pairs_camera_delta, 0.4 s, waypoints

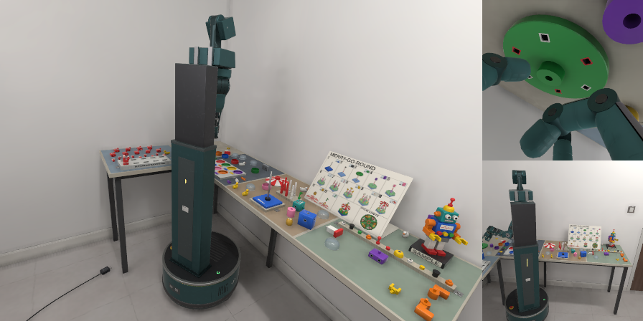R -323 -147 2006, -36 69 63, -70 25 -67, 50, tips 0 -40 146, -19 -11 99, -33 19 153. Base. Camera 1391, 9 -94 -32

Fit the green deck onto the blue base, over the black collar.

position x=-35 y=-7 z=+25 rotation rx=+0.3 ry=-1.5 rz=-0.2 grip=+1 thumb thumb_x=+0 thumb_y=+0 thumb_z=+0 index index_x=+0 index_y=+0 index_z=+0 middle middle_x=+0 middle_y=+0 middle_z=+0
